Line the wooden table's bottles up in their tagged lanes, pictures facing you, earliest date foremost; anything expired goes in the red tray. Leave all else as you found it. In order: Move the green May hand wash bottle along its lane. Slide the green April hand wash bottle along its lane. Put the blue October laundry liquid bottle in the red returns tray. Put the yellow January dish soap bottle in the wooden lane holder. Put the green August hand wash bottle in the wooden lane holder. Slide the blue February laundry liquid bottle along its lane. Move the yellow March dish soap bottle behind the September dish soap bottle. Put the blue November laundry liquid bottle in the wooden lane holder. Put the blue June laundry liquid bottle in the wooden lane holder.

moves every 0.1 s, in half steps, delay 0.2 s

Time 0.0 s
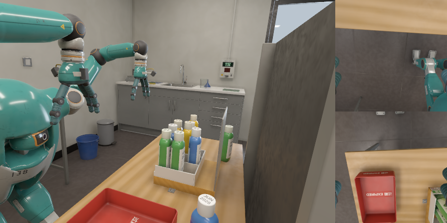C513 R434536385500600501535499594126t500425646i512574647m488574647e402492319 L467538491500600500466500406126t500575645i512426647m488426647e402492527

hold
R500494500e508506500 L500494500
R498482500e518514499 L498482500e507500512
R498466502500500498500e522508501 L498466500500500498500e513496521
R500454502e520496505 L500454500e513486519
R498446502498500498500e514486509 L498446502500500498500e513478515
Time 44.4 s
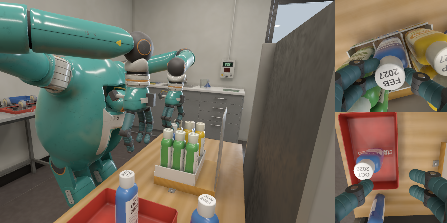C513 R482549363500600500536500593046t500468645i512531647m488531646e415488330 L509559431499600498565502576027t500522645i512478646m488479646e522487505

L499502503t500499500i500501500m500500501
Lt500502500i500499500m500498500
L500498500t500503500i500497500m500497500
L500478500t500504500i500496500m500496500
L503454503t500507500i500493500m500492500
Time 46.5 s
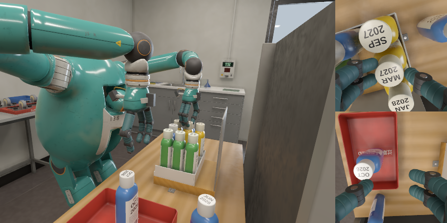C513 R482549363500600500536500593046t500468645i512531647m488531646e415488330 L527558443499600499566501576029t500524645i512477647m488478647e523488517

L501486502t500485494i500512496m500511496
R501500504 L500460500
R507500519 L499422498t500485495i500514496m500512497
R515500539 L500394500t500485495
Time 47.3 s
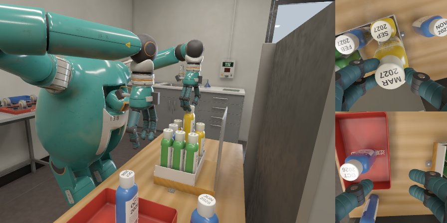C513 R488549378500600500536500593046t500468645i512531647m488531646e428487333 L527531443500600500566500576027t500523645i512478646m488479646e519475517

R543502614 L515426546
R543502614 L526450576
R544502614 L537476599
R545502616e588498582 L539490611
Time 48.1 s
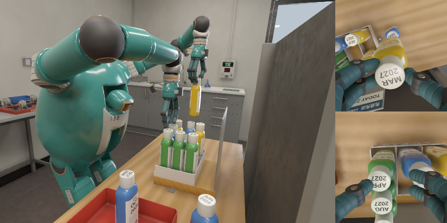C513 R508551428500600500535500594046t500468645i512531647m488531646e470488364 L539514478500600500566501576027t500523645i512478646m488479646e512473545

R529502577e533502571 L525522567
R519500551 L513526536500500500500
R508502522 L504520511
R504500505 L501504502
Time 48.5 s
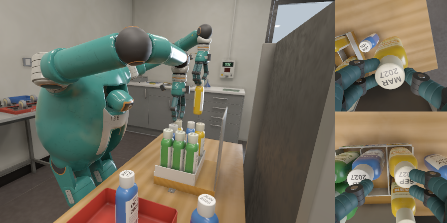C513 R514551445500600499535500594046t500468645i512531647m488531646e479488380 L545518493500600500566500576027t500523645i512478646m488479646e509477557

hold
hold
R498522501t500504500i500496500m500496500
R500540500t500512500i500488500m500488500
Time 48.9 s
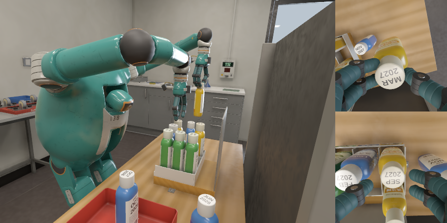C513 R515551446500600500535500594046t500468645i512531647m488531646e479488381 L545520494500600500566500576027t500523645i512478646m488479646e508477557

R500536500t500512500i500488500
R501520502t500505500i500496500m500496500
R498510501t500504498i500497498m500498499
Rt500511496i500492497m500494498
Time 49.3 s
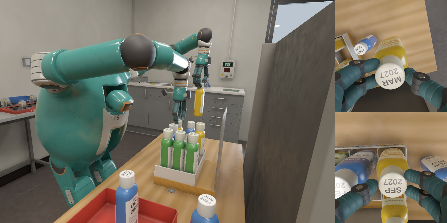C513 R515558446501600500535500594029t500476646i512523647m488522647e480492381 L545520494500600500565500576027t500523645i512478646m488479646e508477557

R500494500t500514495i500489497m500491497
R504488499t500511496i500491498m500493498
R515488494
R528492490502500499500t500512495i500489496m500491497
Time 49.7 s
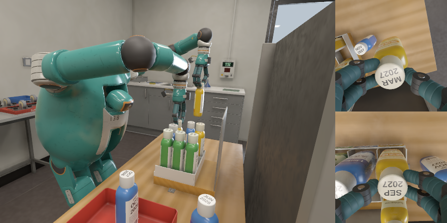C513 R515558446500600500535500594028t500478645i512523646m488522646e480492381 L545520494499600500565501576027t500523645i512478646m488479646e508477557

R539496485t500514495i500488496m500490497
R544500481502500499500i500487496m500489497
R536502487t500516495i500486496m500488497
R521504492
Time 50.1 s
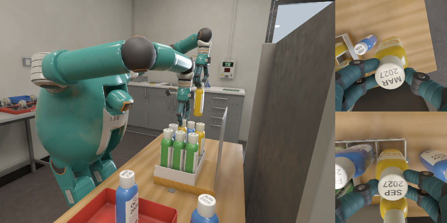C513 R522557444500600501535499594027t500478645i512523646m488522646e480494382 L545520494500600500565500576027t500523645i512478646m488479646e508477557

R507506497
R502508499t500511496i500490497m500492497
R500504500
hold
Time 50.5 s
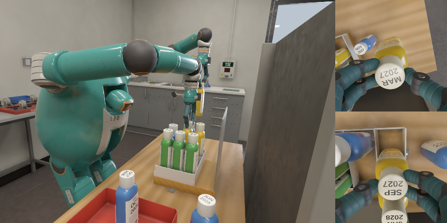C513 R526558442501600501535499594027t500478645i512523646m488522646e481495382 L545520494500600500565500576027t500523645i512478646m488479646e508477557

Rm500492498
Rt500513496i500489497m500491498
Rt500510497i500491498m500493498
Rt500503499i500497499m500497499
R500500500t500499500i500501500m500501500
Rt500498500i500502500m500502500
R500494500t500497500i500503500m500504500 L497498499
R500478500500498500500t500496500i500504500m500504500e498480501 L482504498
R499454498500494500500t500493500i500506500m500506500 L462512495
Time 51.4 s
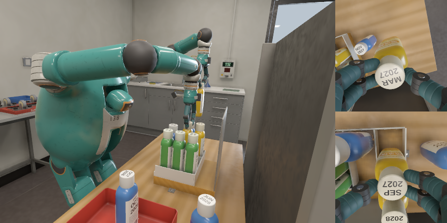C513 R526558442501600501535499594032t500475645i512525647m488524646e481495382 L545520494499600500565500576027t500523645i512478646m488479646e508477557

R502424493500486500500m500505500 L434524488
R506400481500478500500m500504500 L413530479
R512404453500472500500 L406538465e496494501
R522420421498468501500 L407542451e507492485
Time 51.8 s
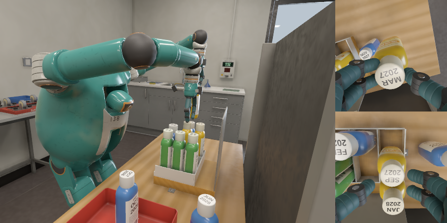C513 R527542440501600501525499597045t500468645i512530647m488530646e479487382 L531525491500600500566500576027t500523645i512478646m488479646e507478560

R528442398498468501500 L421542431499500503500e524494457
R527464388500468500500 L440542413e540500430
R523482378500468500500 L463540401e546502406
R518486376500468500500 L484536395e542504395
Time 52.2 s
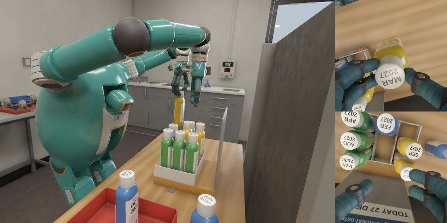C513 R532529419500600501502499600046t500468645i512531647m488530646e474483373 L514535476499600500565501576027t500523645i512478646m488479646e512477551

R511500374498468501500 L502540397e536512397
R507498376497468499500 L514534405
R501500378497468499500 L517526430
R497500377498468501500e468504459 L513516455
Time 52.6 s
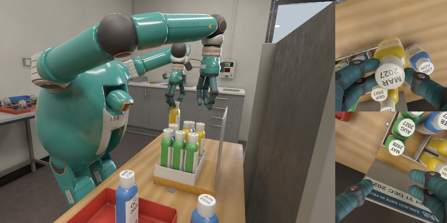C513 R534528395500600501481499598046t500468645i512531647m488530646e467485362 L513543456499600500565501576027t500523645i512478646m488479646e520479528

R491498378500468500500 L509506478
R484498378499468498500
R478502378497468499500
R474500379498468501500
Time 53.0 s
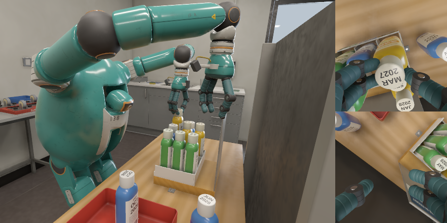C513 R533528368500600501458499591046t500468645i512531647m488530646e460486352 L515546448498600499565501576027t500523645i512478646m488479646e521481522

R472500385498470501500e469500473
R469500394498472501500e470498477
R474498420500478500500e479500484
R480500448500484500500
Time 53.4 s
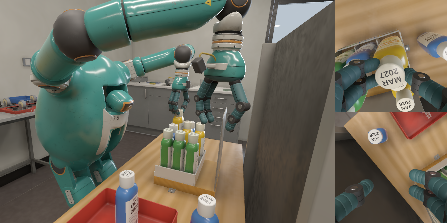C513 R526528339500600500436500577046t500468645i512531647m488530646e454487346 L515546448499600499565501576027t500523645i512478646m488479646e521481522

R490502474
R497500493
hold
hold
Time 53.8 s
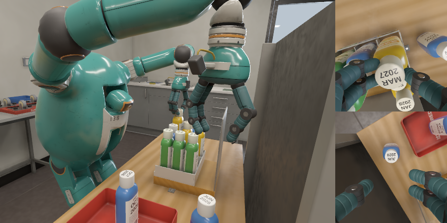C513 R523528331500600501431500572046t500468645i512531647m488530646e452487345 L515546448499600499565501576027t500523645i512478646m488479646e521481522

L498516501499502498500
L497534499
L500546500497502499500
L500548500
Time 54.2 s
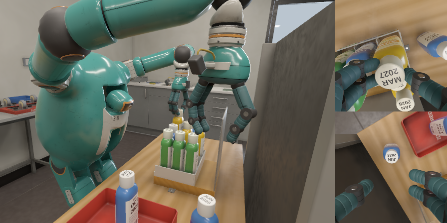C513 R523528332500600500431500572046t500468645i512531647m488530646e452487345 L515549448499600499566501575027t500523645i512478646m488479646e522482522

L498538501
L496524501
L498510501
hold
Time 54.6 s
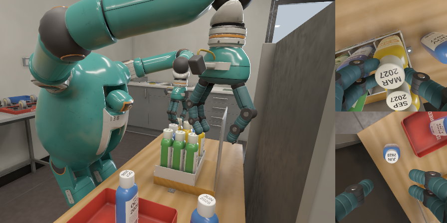C513 R523528332500600500431500572046t500468645i512531647m488530646e452487345 L515558448500600498566502575027t500523645i512478646m488479646e523487522

hold
hold
Lt500488496i500510497m500508497
Lt500496499i500503499m500503499
L500500500t500501500i500499500m500499500
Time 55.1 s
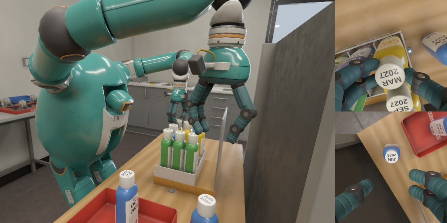C513 R523528332500600500431500572046t500468645i512531647m488530646e452487345 L515559448500600498566502575029t500524645i512477646m488478646e523487522

L500496500t500502500i500498500m500498500
L500480500t500503500i500497500m500497500
L500462500t500504500i500496500m500496500
L501444504500498500500t500507500i500494500m500492500
L509436514502494499500t500505500
L527454537502486499500i500496500
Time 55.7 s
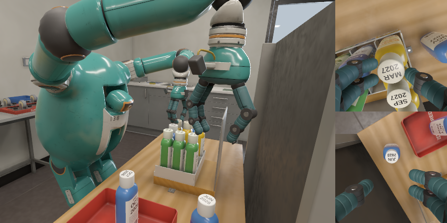C513 R523528332500600500431500572046t500468645i512531647m488530646e452487345 L515553448500600498566502575036t500527645i512474646m488475646e522483523

L543482559501478502500
L558508576501472502500e488502571
L563524583503468501500
L554544570503472501500
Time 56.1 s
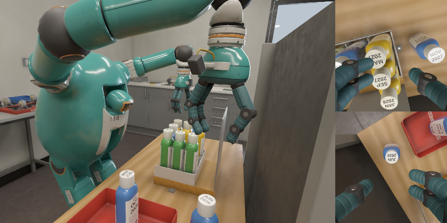C513 R523528332500600500431500572046t500468645i512531647m488530646e452487345 L524546460500600499554501584045t500532645i512469647m488469647e519481535

L540560551500480500500
L522558530500490500500
L509544514500496500500
L503524503
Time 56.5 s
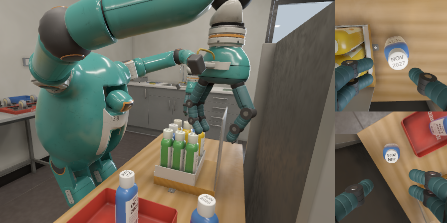C513 R523528332500600500431500572046t500468645i512531647m488530646e452487344 L533557472499600499540501592045t500532645i512469647m488469647e518487545

L500508500
hold
hold
L500522500t500497500i500504500m500504500
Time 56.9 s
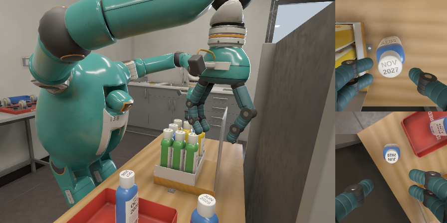C513 R523528332500600500431500572046t500468645i512531647m488530646e452487344 L533560473499600499539501592045t500532645i512469647m488469646e518488545

L500540500t500489500i500512500m500512500
L502536499i500512500
L502520499i500507500m500507500
Lt500497499i500503499m500503499
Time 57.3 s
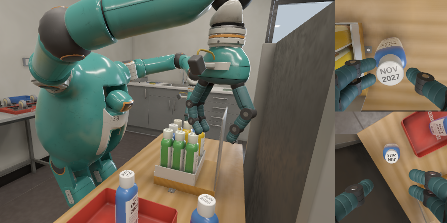C513 R523528332500600500431500572046t500468645i512531647m488530646e452488344 L533567473499600499540501592029t500524645i512478647m488477647e519491544

L500502500t500490496i500507497m500507497
L500484500502504499500t500484494i500512496m500512496
L500464500502512499500
L501436497499540498500t500484494i500513496m500513496
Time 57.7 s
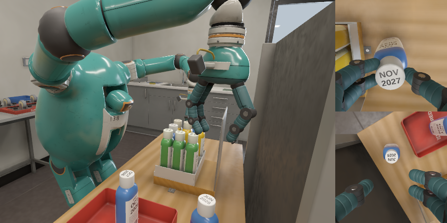C513 R523528332500600500431500572046t500468645i512531647m488530646e452488344 L533565473499600500542500591027t500523645i512478646m488478646e520491544

L499414496500570500500e489466504
L500404494500588500500e489462498
L501402491500596500500e491468493
L501402487501598502500e495472487
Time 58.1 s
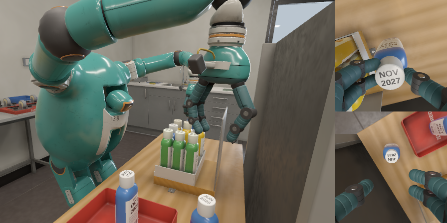C513 R523528332500600500431500572046t500468645i512531647m488530646e452487345 L533547472500600499583500556027t500523645i512479646m488478646e517484545

L499404481501596502500e498472477
L501406474502596499500e501474468
L501404468501598497500e502474459
L499414458500598500500e504476447
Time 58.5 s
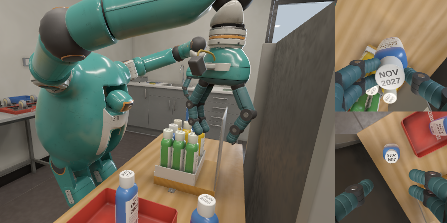C513 R523528332500600500431500572046t500468645i512531647m488530646e452487345 L534526467500600500599500486027t500523645i512479646m488478646e517478540

L497422446501596502500
L492438433502592499500e498470426
L487456424502590499500e494470421
L479476416502592499500e489470419
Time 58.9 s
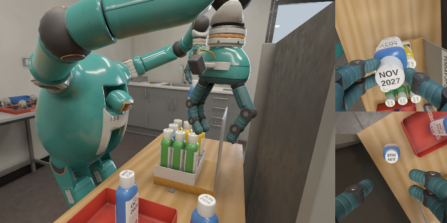C513 R523528332500600500431500572046t500468645i512531647m488530646e452487345 L533512456499600500572501430027t500523645i512479646m488478646e517473526

L472494412500596500500e492484420
L463506413500596500500e494500421
L457520420500596500500e497514429
L461538436500592500500
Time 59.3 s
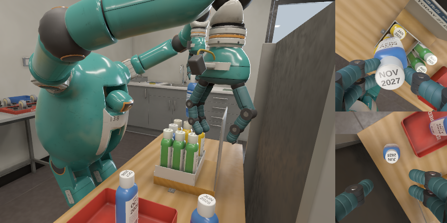C513 R523528332500600500431500572046t500468645i512531647m488530646e452487344 L527510437499600501509501400027t500523645i512479646m488478646e516470508

L471554455500582500500
L483552477500564500500
L492536490500544500500
L497518497500522500500
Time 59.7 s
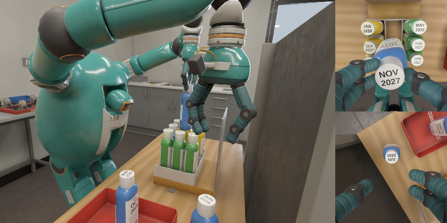C513 R523528332500600500431500572046t500468645i512531647m488530646e452487345 L520521426500600501447501415027t500523645i512479646m488478646e517476499

hold
hold
hold
L501518502
L501542502498498501500
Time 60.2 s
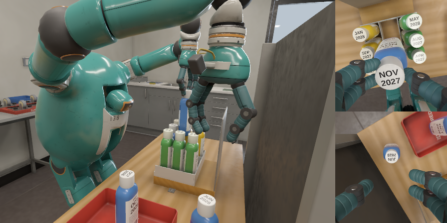C513 R523528332500600500431500572046t500468645i512531647m488530646e452487345 L520522426500600501442501419027t500523645i512479646m488478646e517478499

L503572501
L502592499
L500596500
L500588500
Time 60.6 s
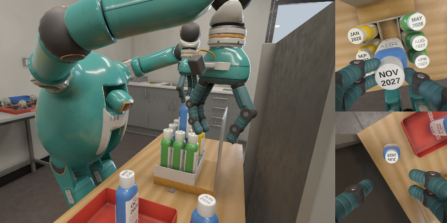C513 R523528332500600500431500572046t500468645i512531647m488530646e452487345 L520534426500600500443500418027t500523645i512479646m488478646e521485500

L500578500
L500566500
L500546500
L498526501
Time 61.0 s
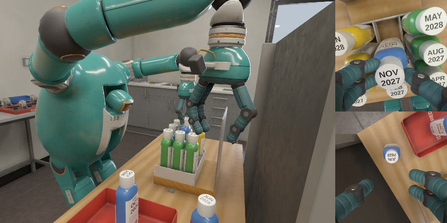C513 R523528332500600500431500572046t500468645i512531647m488530646e452487345 L520554426500600500443500418027t500523645i512479646m488478646e523495500

L498510501
L500502500
hold
hold
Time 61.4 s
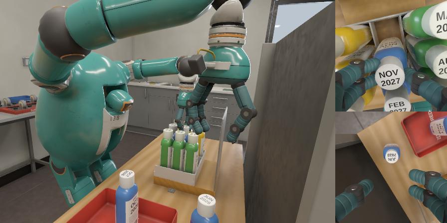C513 R523528332500600500431500572046t500468645i512531647m488530646e452487345 L520559426500600500443500418027t500523645i512479646m488478646e523497500

R500518500 Lt500488496i500509497m500510497
R500540500 Lt500496499i500503499m500503499
R502568499 L500500500t500501500i500499500m500499500
R502590499 L500496500t500502500i500498500m500498500e500490500
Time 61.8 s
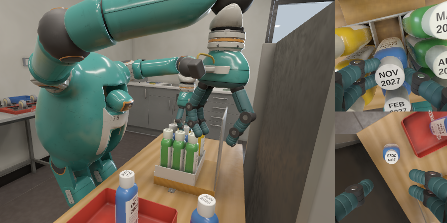C513 R523532332500600500431500572046t500468645i512531647m488530646e451489344 L520559426500600500443500418028t500523645i512478646m488478646e523497500

R502600499 L500478500t500503500i500497500m500497500
R500594500e491538486 L502458506t500504500i500496500m500496500
R500572500e493526492 L508452527t500507500i500493500m500493500
R500550500e497520497 L518464555
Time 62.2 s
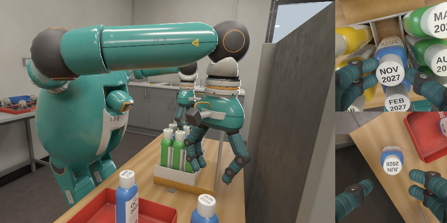C513 R523555331500600500431500572046t500468645i512531647m488530646e449499340 L520553427500600500443500418036t500527645i512474646m488474646e523493501

R503526501 L531480584
L540494609
L545502620501500502500
L545500620
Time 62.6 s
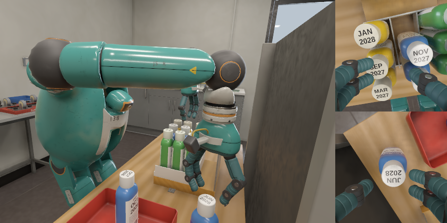C513 R523560331500600500431500572046t500468645i512531647m488530646e449501340 L526549444500600500443500418046t500532645i512469646m488469646e524491518

L543500616501500502500
L540500607
L529500583e475494571
L518500555
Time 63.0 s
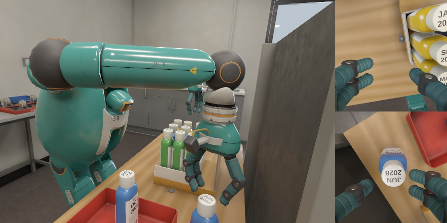C513 R523560331500600500431500572046t500468645i512531647m488530646e449501340 L537549472500600499443499418046t500532645i512469646m488469646e520492542

L510500526500500500500
hold
L502500499
hold
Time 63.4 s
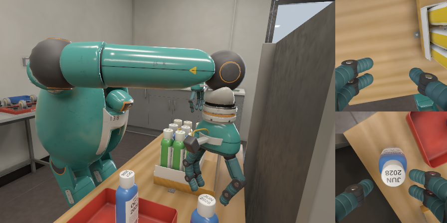C513 R523560331500600500431500572046t500468645i512531647m488530646e449501340 L538549477500600499442499418046t500532645i512469646m488469646e518491549

R498502501t500504500i500496500m500496500
R496522500499500498500t500512500i500488500m500488500
R495540498i500488500
R495536498t500502500i500499500m500499500
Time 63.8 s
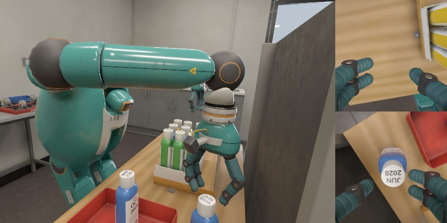C513 R523561331500600500431501572038t500472645i512527647m488527646e449502339 L539549477500600499442499418046t500532645i512469646m488469646e518491549

R498520501t500504499i500497499m500497499
R500512500t500511496i500492497m500492497
R502502499t500517494i500487496m500487496
R500482500m500487496
